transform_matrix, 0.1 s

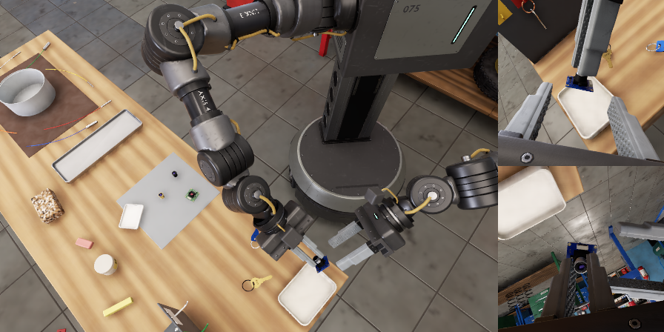R 608 -319 140, 45 63 -64, -63 73 27, 13. L 602 -265 143, 37 -78 -50, -81 -1 -58, 58. Camera 759 -419 819, -49 -4 -87, 4 100 -6
right matrix: -0.635 -0.632 0.445 0.608 -0.281 0.725 0.628 -0.319 -0.720 0.274 -0.638 0.140; gripper: 0.013
left matrix: -0.449 -0.814 0.369 0.602 -0.623 -0.010 -0.782 -0.265 0.640 -0.581 -0.503 0.143; gripper: 0.058

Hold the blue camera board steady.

right matrix: -0.634 -0.632 0.445 0.608 -0.282 0.725 0.628 -0.319 -0.720 0.273 -0.638 0.139; gripper: 0.009
left matrix: -0.448 -0.814 0.370 0.603 -0.623 -0.012 -0.782 -0.265 0.641 -0.581 -0.502 0.142
